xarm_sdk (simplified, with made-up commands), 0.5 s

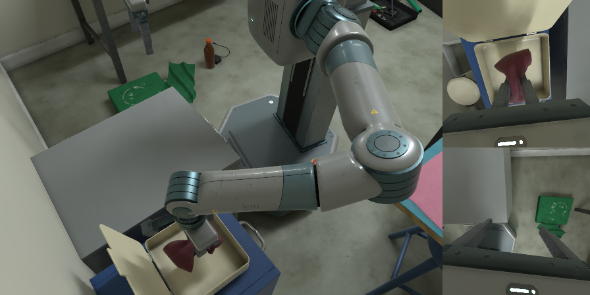R 469 -200 190, 0 0 -100, 4 -100 0, 128. L 561 494 86, 0 0 -100, 18 -98 0, 27. Base. Camera 618 797 893, -23 -55 -81, -91 41 -2
right.set_servo_cartesian([469.4, -200.3, 189.6, 179.9, -0.1, 2.6])
right.set_gripper_position(850)
left.set_servo_cartesian([560.7, 493.8, 85.9, 179.9, 0.0, 10.6])
left.set_gripper_position(180)
base.move(0.0, 0.0, 0.0)

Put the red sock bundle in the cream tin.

right.set_servo_cartesian([469.4, -200.3, 189.7, 180.0, -0.1, 2.6])
left.set_servo_cartesian([562.1, 493.9, 25.3, 180.3, -0.1, 11.0])
left.set_gripper_position(445)
